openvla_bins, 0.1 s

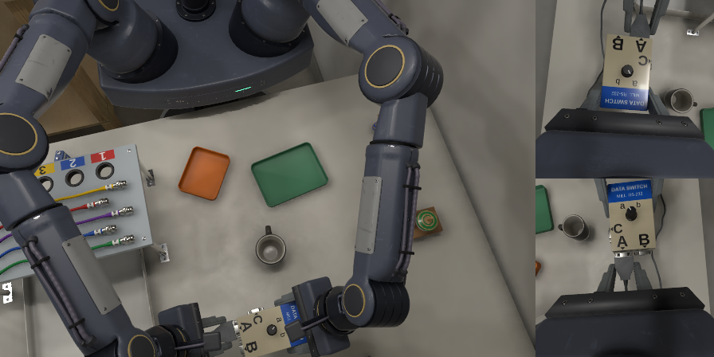R -81 268 734, 47 16 87, 27 91 -31, 32. L 37 257 748, -49 41 77, -27 -91 31, 70. Base. Camera 910, 1 -33 -94

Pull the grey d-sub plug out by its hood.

127 128 128 128 126 129 1 128 128 128 128 128 128 139 128 128 128
